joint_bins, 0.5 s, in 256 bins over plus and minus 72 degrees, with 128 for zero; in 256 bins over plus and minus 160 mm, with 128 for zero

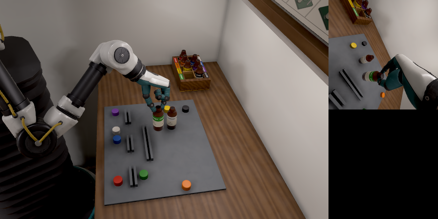R joints 3 27 125 4 -92 8, 413 -383 165, -3 -32 -95, 100 -10 0, 7, tips 15 30 124, 16 59 125, 6 44 67, -10 40 58, -21 40 53. Torso joints 447. Base. Camera 59 -920 735, 43 61 -67, 83 -55 3

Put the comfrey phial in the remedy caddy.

163 96 106 111 121 94 0 128 128 128 128 128 128 128 128 126 127 129 128 128 129 128 128 128 128 128
